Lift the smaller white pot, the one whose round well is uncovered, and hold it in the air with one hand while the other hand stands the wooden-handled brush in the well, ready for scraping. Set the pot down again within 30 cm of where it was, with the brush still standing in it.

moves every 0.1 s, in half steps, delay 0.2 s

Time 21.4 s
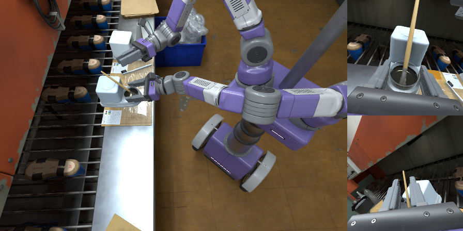C561 R452634389421502439444536574023e534567423 L454669374405531502502500600063e563619330

R504452545500500500540 L501520547
R500472522500500500540 L502534555
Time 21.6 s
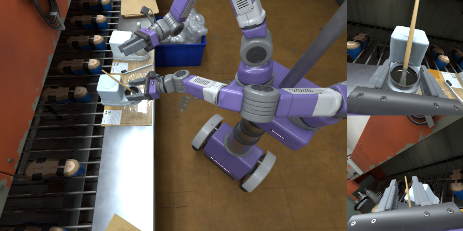C561 R454627396421502439444536574047e540563424 L454670378405531502502500600063e562621333

R498490508500500500532 L502548555
L503562544500502500500
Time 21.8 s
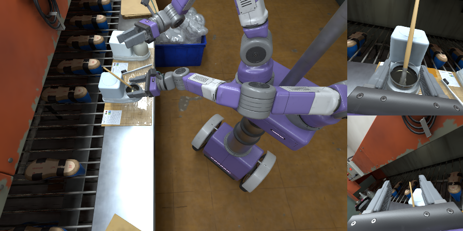C561 R454624399421503439444536574063e542562424 L454674384405531502502500600063e561624338

L501570530
L501564516
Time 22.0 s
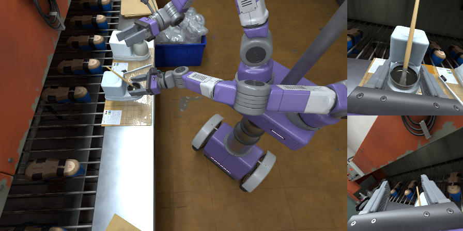C561 R453624399421503439444536574084e542561424 L454680389405531502502500600063e561630343

L501554507500500500500
L502540501
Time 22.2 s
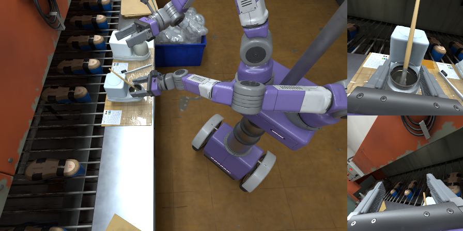C561 R453624399421503439444536574094e542562424 L454688391405531502502500600063e561635346

L502532501
L500522500500500500500
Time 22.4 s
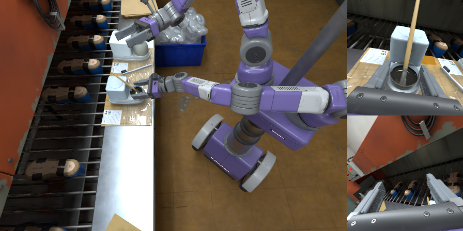C561 R453624399421503439444536574094e542562424 L454692391405531502502500600063e561639348

L500516500501500498531
hold
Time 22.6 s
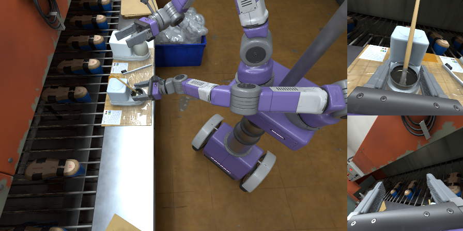C561 R453624399421502439444536574094e542562424 L454695391405532502502500600063e562641349

hold
hold
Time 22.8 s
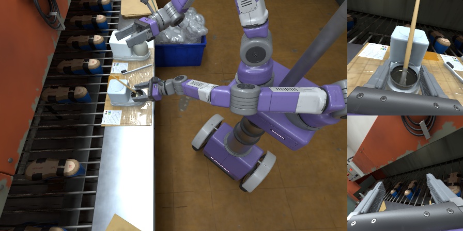C561 R453624399421502439444536574094e542562424 L454696391405532502502500600063e562642349

hold
hold
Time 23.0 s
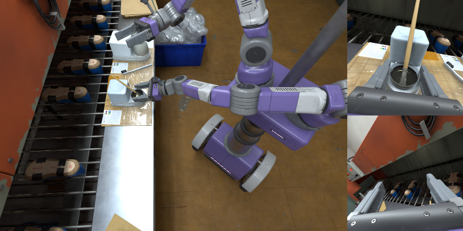C561 R453624399421502439444536574094e542562424 L454696391405532502502500600077e562642349

hold
hold
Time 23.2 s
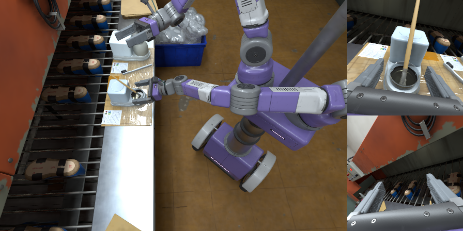C561 R453624399421502439444536574094e542562424 L454696391405532502502500600094e562642349

L504498500
L521488499
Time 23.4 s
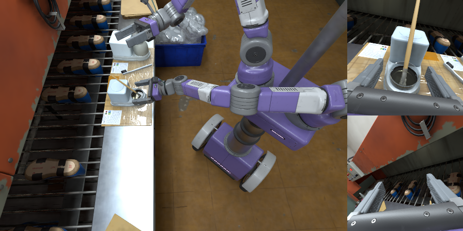C561 R453624399421502439444536574094e542562424 L454696391405532502502500600094e562642349

L541474498
L564460497
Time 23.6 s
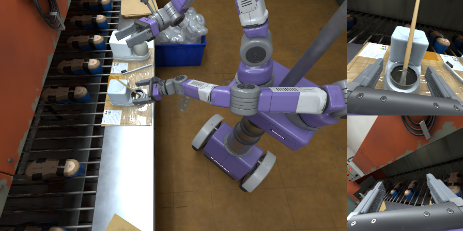C561 R453624399421502439444536574094e542562424 L456695391405532502502500600094e561640347

L580452498
L577454499e503436459
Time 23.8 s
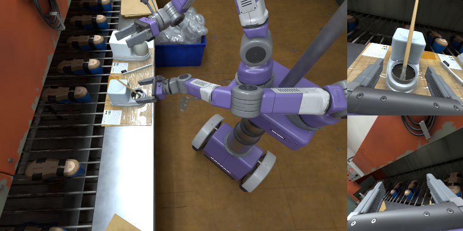C561 R453624399421502439444536574094e542562424 L462691391405532502502500600094e561634341

L561464499e505450473
L534480499
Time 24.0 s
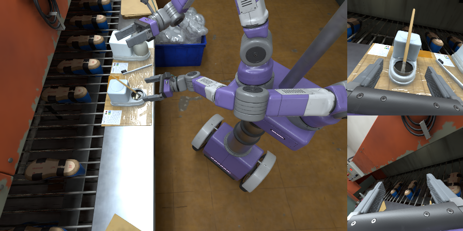C561 R453624399421502439444536574094e542562424 L471686391405532503503499600094e561627336

L512492499
hold
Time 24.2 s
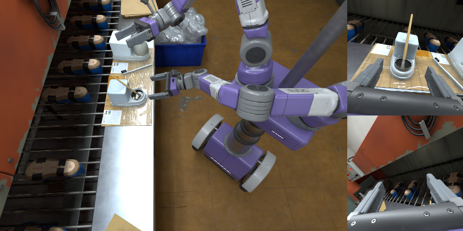C561 R453624399421502439444536574094e542562423 L475683390405532502502500600094e562624334

hold
hold
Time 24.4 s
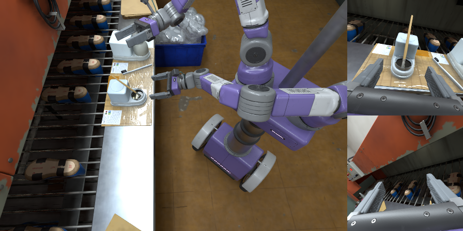C561 R453624399421502439444536574094e542562423 L475683390405532502502500600094e562623334

hold
hold
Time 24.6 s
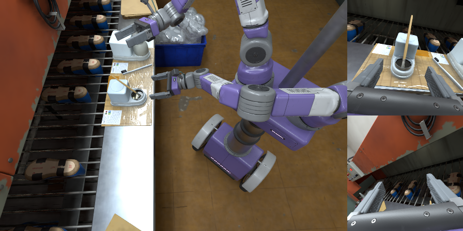C561 R453624399421502439444536574094e542562423 L475683390405532502502500600094e562623334

hold
hold
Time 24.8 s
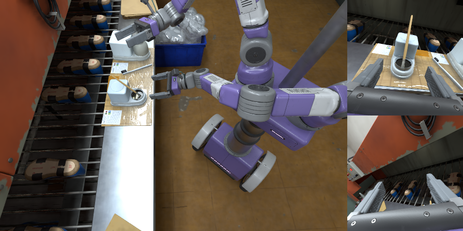C561 R453624399421502439444536574094e542562423 L475683390405532502502500600094e562623334

hold
hold
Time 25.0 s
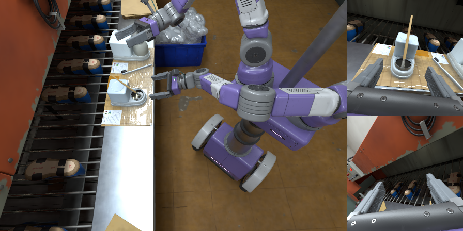C561 R453624399421502439444536574094e542562423 L475683390405532502502500600094e562623334

hold
hold
